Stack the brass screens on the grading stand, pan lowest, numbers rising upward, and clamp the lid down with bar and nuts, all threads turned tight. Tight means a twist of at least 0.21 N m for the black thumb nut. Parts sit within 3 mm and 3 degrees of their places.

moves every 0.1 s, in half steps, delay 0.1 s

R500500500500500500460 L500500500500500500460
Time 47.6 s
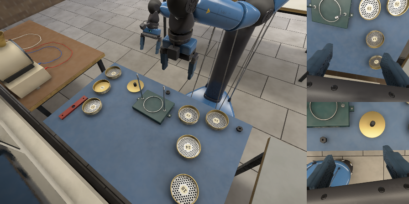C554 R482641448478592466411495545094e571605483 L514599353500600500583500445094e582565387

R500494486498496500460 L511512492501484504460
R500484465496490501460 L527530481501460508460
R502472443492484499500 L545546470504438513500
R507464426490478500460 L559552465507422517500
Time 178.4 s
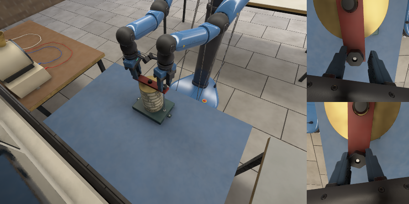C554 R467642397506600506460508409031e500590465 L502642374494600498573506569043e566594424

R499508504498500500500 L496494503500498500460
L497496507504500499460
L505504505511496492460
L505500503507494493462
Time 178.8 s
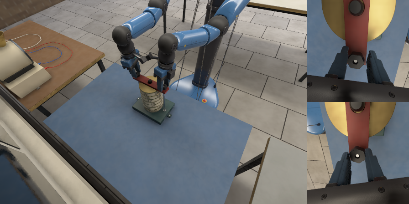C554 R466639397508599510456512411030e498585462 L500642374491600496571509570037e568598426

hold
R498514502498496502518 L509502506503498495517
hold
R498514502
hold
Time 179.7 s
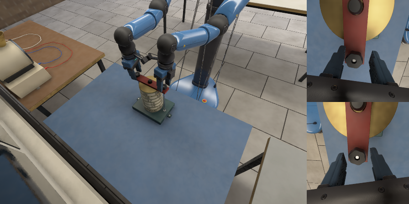C554 R466641398506599508458510410048e500588463 L501642374493600497570507571048e567596425

R500500500500524502500 L498500500500518498500
R498500500501532504500 L500500500500524498500
R500500500501532504500 L502498500500524498500
R502502500499532504500 L504498499499524496500
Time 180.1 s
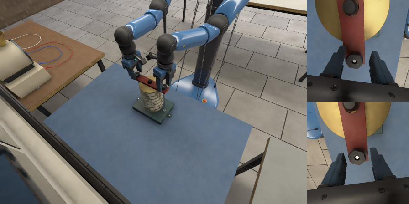C554 R466641397505600507444509417048e500588464 L501642374494600498578506562048e567596425

R502502500497534505500 L504498499499524496500
R502504502497534505500 L502500500501524496500
R500504502497532505500 L502500500501524496500
R500504498497532505500 L502498498501518496500
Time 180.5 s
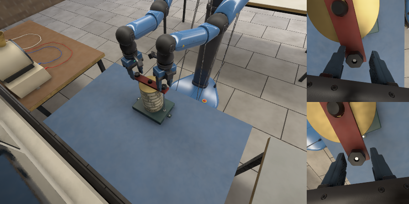C554 R466642397504600505425506434048e501591465 L502642374496600499588504547048e566594424

R502504498497532505500 L504498497501512496500
R502504500497534505500 L504498497503508495500
R502504500497536505500 L504500499503504495500
R502502500496534503500 L502498500501500496500
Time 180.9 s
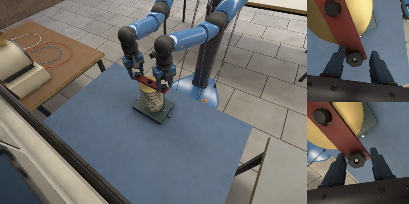C554 R466643397500600501409501458048e502595467 L502642373500600501593499537048e564591423

R502504500496534503500 L502498500
R502504500496524503500 L502498500502500498500
R502504498
L499502496500500500500
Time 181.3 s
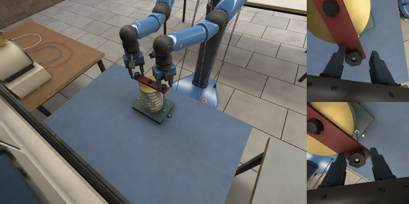C554 R466643398499600499402498478048e503596468 L503642374502600501593497537048e563589422

hold
R501504496500500500500
R501502496500504500500 L498500498500504500500
R501498494500510500500 L495500497498508502500
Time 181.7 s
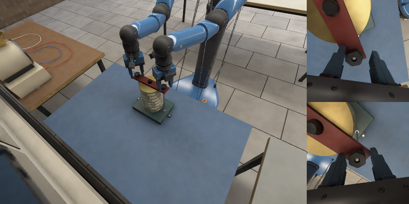C554 R466643398499600499402499478048e503596468 L503642373502600501593497537048e564590422

R503496493502516500500 L495500493499512504500
R503496493502520498500 L495500493498514502500
R502496498500514498500 L497498496498510502500
R500498502500504500500
